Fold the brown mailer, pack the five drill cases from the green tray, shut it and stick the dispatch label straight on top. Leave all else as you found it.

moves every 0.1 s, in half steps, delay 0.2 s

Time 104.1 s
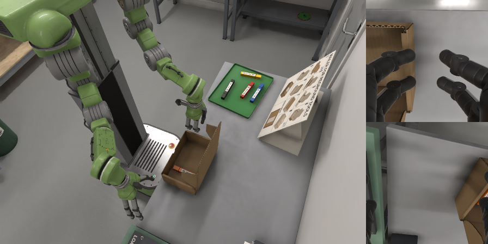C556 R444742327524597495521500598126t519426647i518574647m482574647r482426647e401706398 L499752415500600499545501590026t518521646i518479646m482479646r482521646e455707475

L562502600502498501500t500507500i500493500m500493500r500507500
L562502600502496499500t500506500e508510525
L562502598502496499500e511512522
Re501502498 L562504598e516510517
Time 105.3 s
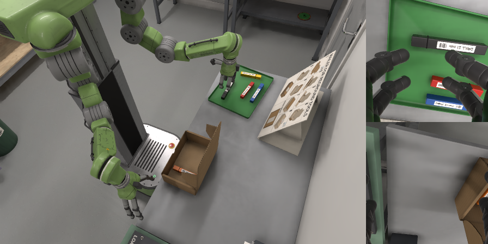C556 R444742327524597495521500598126t519426647i518574647m482574647r482426647e401707398 L537753472500600499540501592039t518528647i518472646m482472646r482528646e465710492

L570502594501496498500
L568502593
L565502588501496498500
L558502578
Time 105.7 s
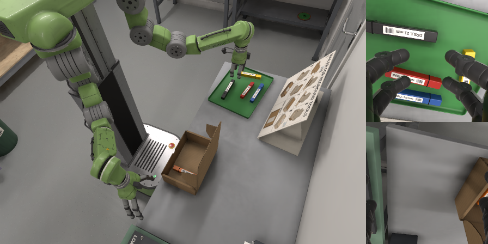C556 R444742327524597495521500598126t519426647i518574647m482574647r482426647e401707398 L552754492499600499537501593039t518528647i518472646m482472646r482528646e477708496

L534500549503498497500
L512498518
hold
hold
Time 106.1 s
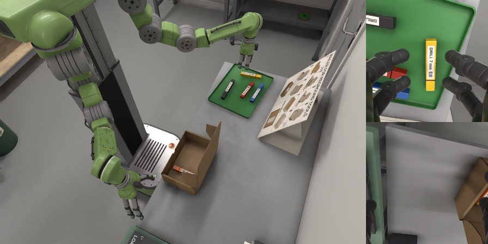C556 R444742327524597495521500598126t519426647i518574647m482574647r482426647e401707398 L563755507499600499536501593040t518528647i518472646m482472646r482528646e488704501

hold
hold
L498500499
hold
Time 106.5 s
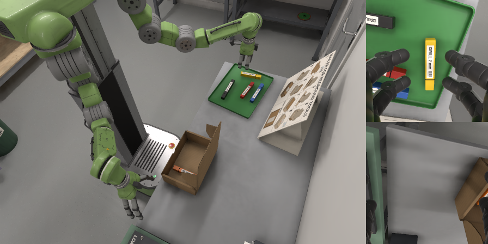C556 R444742327524597495521500598126t519426647i518574647m482574647r482426647e401707398 L563754507500600500535500593040t518528647i518472646m482472646r482528646e487704501

hold
L498498499
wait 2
L522522496
L544546491500498500500t500494498i500509498m500508498r500491498
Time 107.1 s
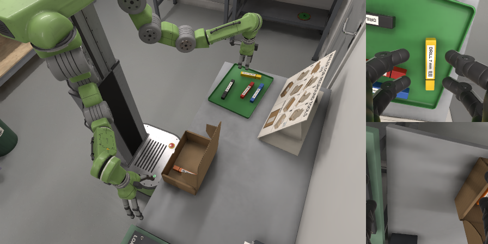C556 R444742327524597495521500598126t519426647i518574647m482574647r482426647e401707398 L563755507500600500535500593040t518528647i518472646m482472646r482528646e487704501

L546564490t500498500i500502500m500502500r500498500
L538570492t500496499i500505499m500505499r500495499
L522566494t500489497i500515495m500516495r500485495
L509554498t500497501i500502501m500503501r500498501
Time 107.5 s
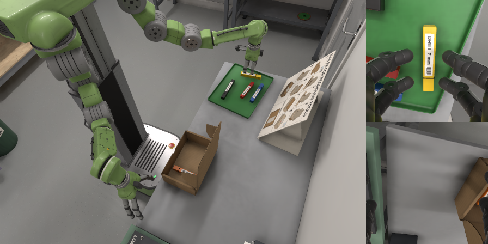C556 R444742327524597495521500598126t519426647i518574647m482574647r482426647e401707398 L570763505499600500535500594031t518524645i518477646m482476645r482523645e494703501

L500532500t500499502i500501502m500501502r500499502
L498514499t500500502i500494503m500494503r500507503
L500502500t500496500
Lt500495500
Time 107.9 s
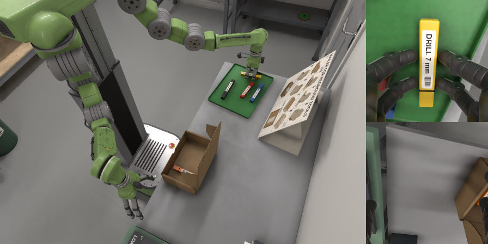C556 R444742327524597495521500598126t519426647i518574647m482574647r482426647e401707398 L574775504500600500535500594024t518520647i518480646m482481646r482519646e497702501

Lt500495500
Lt500496500
Lt500495500
Lt500495500
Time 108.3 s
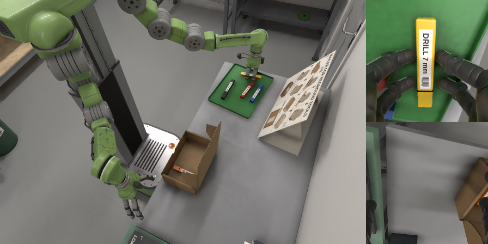C556 R444742327524597495521500598126t519426647i518574647m482574647r482426647e401707398 L574775504500600500535500594021t518515647i518479646m482478646r482522646e497702501

Lt500495500
Lt500495498i500509498m500508498r500491498
Lt500488493i500522491m500521492r500479492
Lt500481489i500533484m500531486r500469486
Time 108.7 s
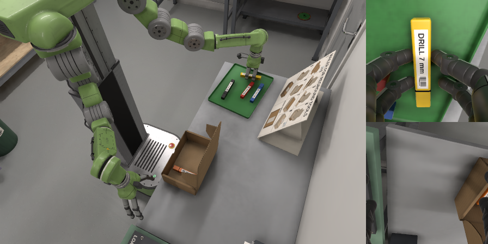C556 R444742327524597495521500598126t519426647i518574647m482574647r482426647e401707398 L574775504500600500535500594017t518510647i518477647m482478646r482522646e497702501

Lt500479488i500532485m500525488
Lr500478489
L496490501i500530486
L496480501
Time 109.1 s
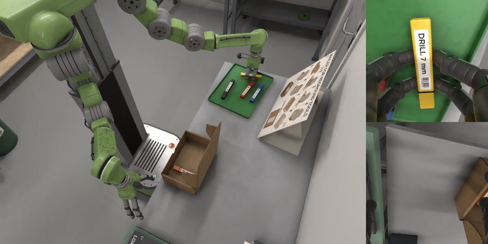C556 R444742327524597495521500598126t519426647i518574647m482574647r482426647e401707398 L574775504500600500535500594013t519510646i518481645m482484645r482513644e497702501

L488458491
L473434470
L454426448
L438438431
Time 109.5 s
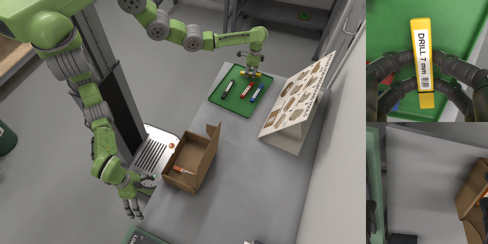C556 R444742327524597495521500598126t519426647i518574647m482574647r482426647e401707398 L573771504500600500535500594013t519510646i518481646m482484645r482514644e496703500

L428456420499502502500
L428468416
L426476415499504504500
L426480415
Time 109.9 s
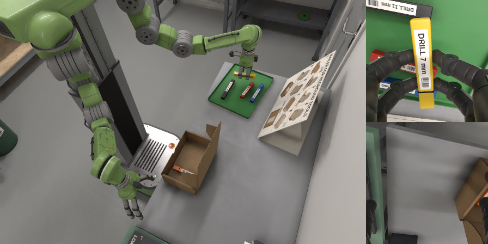C556 R444742327524597495521500598126t519426647i518574647m482574647r482426647e401707398 L560757488502600501535499594013t519510646i518481646m482484645r482514644e484706495

L424482413498504501500
L424486413498504501500
L424488413499504502500
L425490411
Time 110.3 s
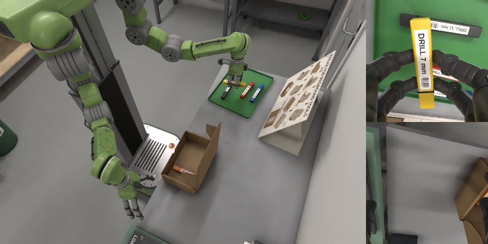C556 R444742327523597495521500598126t519426647i518574647m482574647r482426647e401707398 L547753473501600500537499593013t519510646i518481646m482484645r482513644e472708490

L425492411499504504500
L424494413
L424496413499504502500
L424496413498504501500
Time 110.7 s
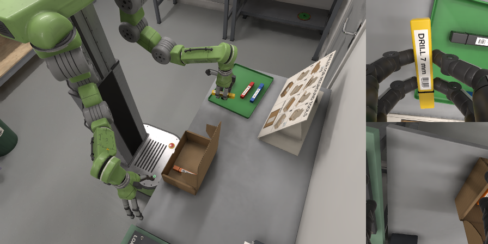C556 R444742327524597495521500598126t519426647i518574647m482574647r482426647e402707398 L531751454501600501539499592013t519510646i518481646m482484645r482513644e463707487

L427496412498504501500
L427498412
L427500410499504502500
L427500410i500530485m500523489
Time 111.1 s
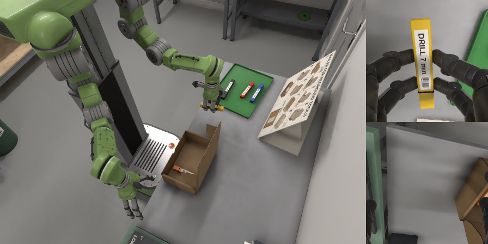C556 R444742327524597495521500598126t519426647i518574647m482574647r482426647e402707398 L516750436501600500542499591013t519510646i518481646m482484645r482513644e457706483

L427500410498504501500
L430500408
L437500406
L444502402
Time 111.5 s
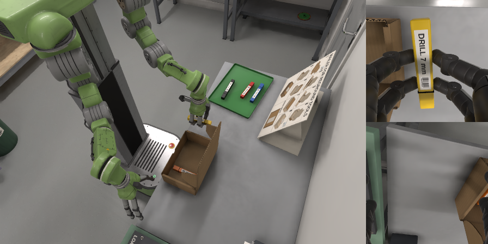C556 R444742327524597495521500598126t519426647i518574647m482574647r482426647e402707398 L499751415501600501544499590013t519510646i518481645m482484645r482513644e455704477

L453502398
L460502396
L472504397
L487506403
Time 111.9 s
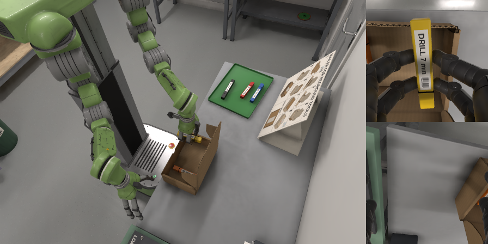C556 R444742327524597495521500598126t519426647i518574647m482574647r482426647e402707398 L490751396501600501544499590013t519510646i518481645m482484645r482513644e456700465

L499504429
L501500467
L499500496498502499500
L499498504
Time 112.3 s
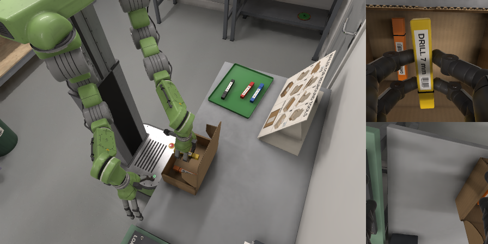C556 R444742327524597495521500598126t519426647i518574647m482574647r482426647e401707398 L486753376500600501544499590013t519510646i518481645m482484645r482513644e458694448

L499498504498500499500
hold
L502504501
L511528497
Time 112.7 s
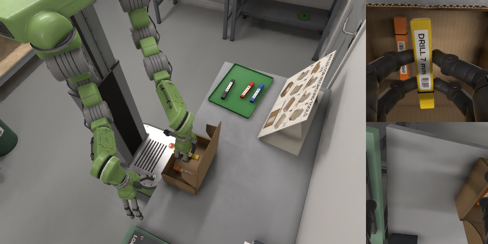C556 R444742327524597495521500598126t519426647i518574647m482574647r482426647e401707398 L486753376500600500545500589013t519510646i518481645m482484645r482513644e459694448

L518556495t500479488m501523490
L513574497
L506578500
L501570502
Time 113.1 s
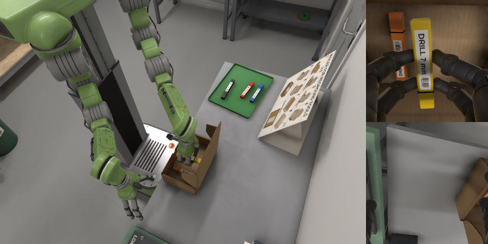C556 R444742327524597495521500598126t519426647i518574647m482574647r482426647e401707398 L489761374500600501545499589013t519510646i518481645m482484645r482513644e460695446

L499554502t500484492i500524490m500518493r500483493
L499530504t500494497i500509497m500506498r500494498
Lt500501500i500499500m500499500r500501500
L499502504t500501500m500499500r500501500
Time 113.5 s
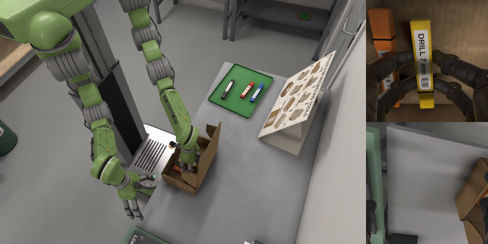C556 R444742327524597495521500598126t519426647i518574647m482574647r482426647e401707398 L489774374500600501545499589013t519510646i518481646m482484645r482513644e461698445

Lt500501500i500498500m500499500r500502500
Lt500502500i500498500m500498500r500502500
Lt500503500i500496500m500497500r500503500
Lt500503499
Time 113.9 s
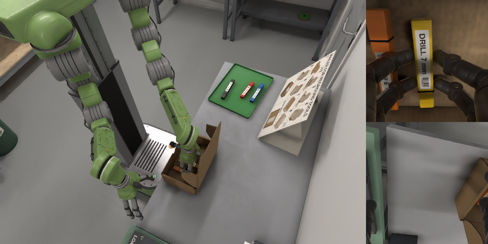C556 R444742327524597495521500598126t519426647i518574647m482574647r482426647e401707398 L489775374500600500545500589017t519513646i518479646m482482645r482516644e461699445

Lt500501500i500495501r500500499
Lr500498500
Lr500497500
Li500497500r500498500
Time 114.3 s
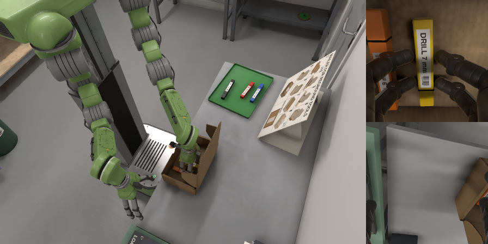C556 R444742327524597495521500598126t519426647i518574647m482574647r482426647e401707398 L489775374500600500545500589022t519516646i518477645m482479645r482518644e461699445

L498498501m500502500
L498478501m500503500
L497452503
L494422507t500503500i500502500r500501500
L489408518t500505500i500503500m500499500r500503501
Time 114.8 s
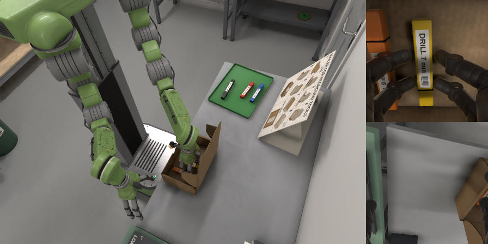C556 R444742327524597495521500598126t519426647i518574647m482574647r482426647e401707398 L489775374500600500545500589024t519515646i518475646m482480645r482516644e460698445

L488414544t500505500i500504501m500498501r500504502
L492436575i500504501r500504502
L505464597m500498501
L519484605t500501500r500502501
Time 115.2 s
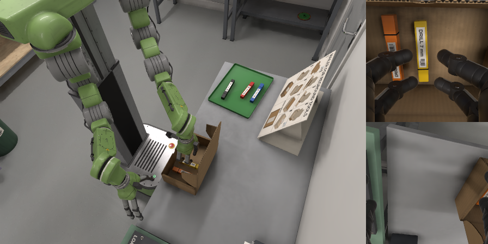C556 R444742327524597495521500598126t519426647i518574647m482574647r482426647e401707398 L487757378501600499545500589027t519519646i518476646m482481646r482518645e458697451

L533496606e493522571
L542500605e497522565
L547500602e496518559
L552500599502498501500
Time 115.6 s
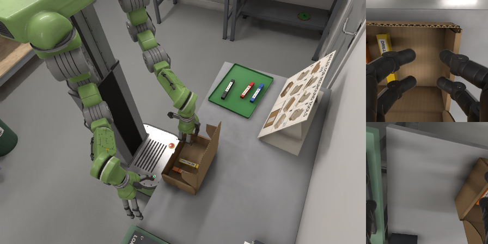C556 R444742327524597495521500598126t519426647i518574647m482574647r482426647e402707398 L489752396501600499545501589026t519521646i518479647m482479646r482520646e455701467

L557502594502486501500i500499500
L564502592502472501500t500503500i500497500m500497500r500503500
L569502589502458501500t500507500i500493500m500493500r500507500
L572502586502448501500
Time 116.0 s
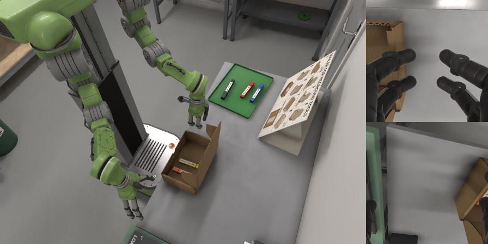C556 R444742327524597495521500598126t519426647i518574647m482574647r482426647e402707398 L501752419500600499541501591026t519521646i518479647m482479647r482521647e454704479

L575502583502442499500
L578502577501440498500
L579502575501442498500
L582502572501442498500
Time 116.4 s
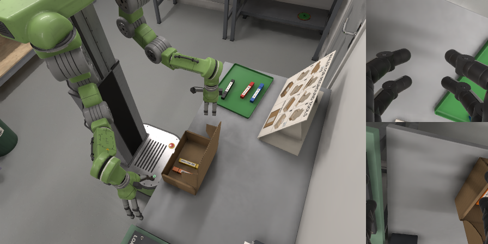C556 R444742327524597495521500598126t519426647i518574647m482574647r482426647e402707398 L516752437500600499508501600039t519528646i518473647m482473647r482527647e457703484

L585502569502442499500
Re500498500 L587504567502442499500e555494503
L588504565501440498500e561492504
Re500498500 L588502563501440498500e563488505
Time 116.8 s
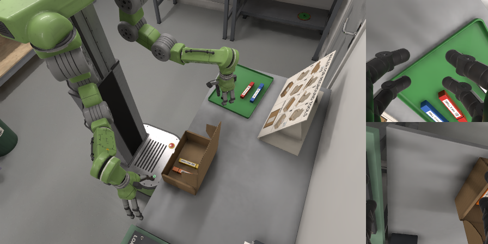C556 R444742327524597495521500598126t519426647i518574647m482574647r482426647e401707398 L531753450500600499471500596040t519528646i518472647m482472647r482528647e465701485

L586500559501442498500
L576502550501446498500
L546500529501466496500
hold
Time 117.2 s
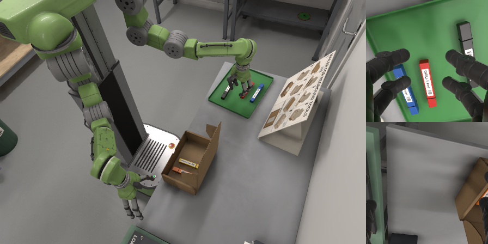C556 R444742327524597495521500598126t519426647i518574647m482574647r482426647e401706398 L552754464499600500430499571040t519528646i518472647m482472647r482528647e479698486

L500498500501498498500
hold
L498498501
L501504504t500498500i500503500m500503500r500497500
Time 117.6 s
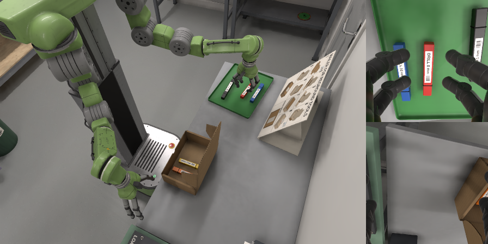C556 R444742327524597495521500598126t519426647i518574647m482574647r482426647e401706398 L558755468500600500420500560040t519528646i518472647m482472647r482528647e484696487

L514522525t500496500i500504500m500504500r500496500
L527542545t500496500i500504500m500504500r500496500
L529558552i500505499m500504499r500495499
L525566544t500491498i500515496m500514496r500485496
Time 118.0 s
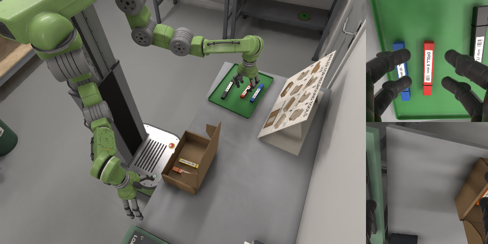C556 R444742327524597495521500598126t519426647i518574647m482574647r482426647e401706398 L559755469500600500420500560038t519527646i518473647m482473647r482527647e485697487

L517566528t500498500i500504499m500503499r500496499
L508558515t500493498i500510497m500510497r500491497
L500536506t500499501i500499502m500499502r500501502
L498514501t500498501i500496502m500497502r500504502
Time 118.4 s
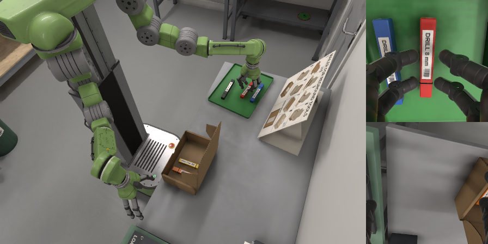C556 R444742327524597495521500598126t519426647i518574647m482574647r482426647e401706398 L565770479499600500420499559019t519519645i518485645m482484644r482515644e490700490

Lt500502501i500498501m500497501r500502501
Lt500492498i500513496m500513496r500487496
Lt500483493i500526489m500525489r500474489
Lt500501501i500498501m500497501r500502501
